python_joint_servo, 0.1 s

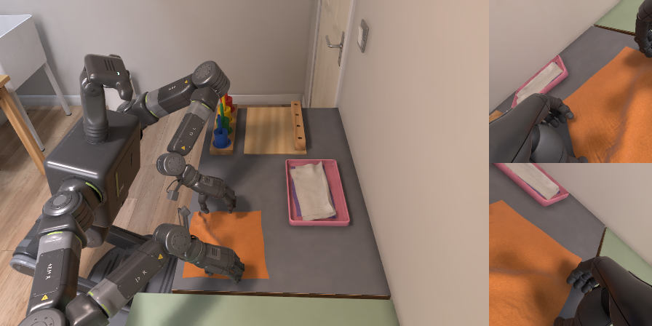R joints 107 71 -92 132 62 -66 57, 473 -234 30, 0 3 -100, 98 19 1, 53, tips 15 13 125, 21 81 126, 4 81 125, -13 81 122, -28 84 109. L joints 131 6 -108 125 68 -87 127, 421 -29 47, 10 1 -100, -99 -10 -10, 62, tips 15 -9 125, 21 -86 126, 4 -87 125, -13 -87 122, -27 -86 109. Torso joints 135. Base. Camera 633 -726 891, -12 73 -67, 99 14 -4
right.servo_j([1.873, 1.238, -1.613, 2.295, 1.075, -1.147, 0.995])
right.gripper.move(0.053)
right.move_thumb(0.015, 0.013, 0.125)
right.move_index(0.021, 0.081, 0.126)
right.move_middle(0.004, 0.081, 0.125)
right.move_ring(-0.013, 0.081, 0.122)
right.move_little(-0.028, 0.084, 0.109)
left.servo_j([2.285, 0.101, -1.884, 2.174, 1.188, -1.513, 2.209])
left.gripper.move(0.062)
left.move_thumb(0.015, -0.009, 0.125)
left.move_index(0.021, -0.086, 0.126)
left.move_middle(0.004, -0.087, 0.125)
left.move_ring(-0.013, -0.087, 0.122)
left.move_little(-0.027, -0.086, 0.109)
torso.move(0.135)
base.move(0.000, 0.000, 0.000)

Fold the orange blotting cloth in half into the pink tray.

right.move_ring(-0.013, 0.082, 0.122)
right.move_little(-0.027, 0.084, 0.109)
left.servo_j([2.268, 0.110, -1.885, 2.142, 1.221, -1.511, 2.199])
left.gripper.move(0.055)
left.move_thumb(0.015, -0.012, 0.125)
left.move_index(0.021, -0.082, 0.126)
left.move_middle(0.004, -0.082, 0.125)
left.move_ring(-0.013, -0.082, 0.122)
left.move_little(-0.028, -0.082, 0.109)
